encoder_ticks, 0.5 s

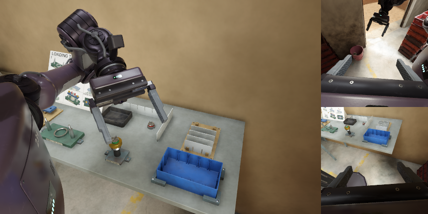R joints 37 126 -52 127 -13 55 -113, 363 -300 317, 26 78 -57, 95 -32 0, 110. L joints 67 54 -21 142 -69 24 -74, 316 16 456, 13 -85 -51, -99 -13 -4, 110. Torso joints 812. Base. Camera 243 -303 735, 30 76 -58, 93 -37 0
2466,3484,1451,3495,1902,2674,765,110,2813,2668,1813,3667,1258,2327,1204,110,812,0,0,2048

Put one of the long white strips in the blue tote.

2467,3485,1451,3495,1902,2674,765,110,2851,2697,1655,3517,1301,2373,1101,110,811,0,0,2048
